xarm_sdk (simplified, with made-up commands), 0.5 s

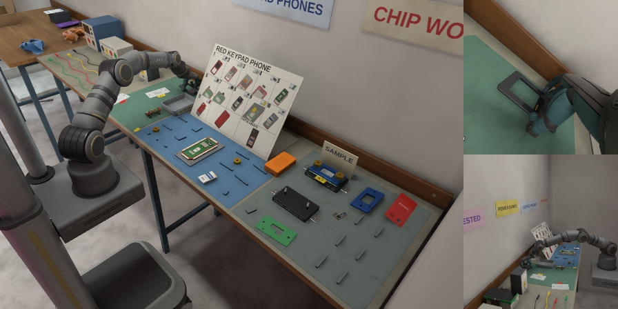R 657 249 4, 1 11 -99, 100 -6 0, 30, tips 13 10 92, 13 69 92, 6 37 55. Base. Camera -145 -841 704, 54 55 -63, 72 -70 1
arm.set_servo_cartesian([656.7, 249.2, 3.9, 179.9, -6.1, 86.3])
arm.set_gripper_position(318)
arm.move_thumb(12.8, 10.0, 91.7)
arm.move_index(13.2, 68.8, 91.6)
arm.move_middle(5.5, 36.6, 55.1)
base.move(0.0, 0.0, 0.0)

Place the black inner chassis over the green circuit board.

arm.set_servo_cartesian([623.4, 257.0, 50.1, 180.3, -6.6, 99.6])
arm.set_gripper_position(160)
arm.move_thumb(12.8, 15.0, 90.7)
arm.move_index(13.3, 63.7, 90.6)
arm.move_middle(5.5, 37.6, 53.3)
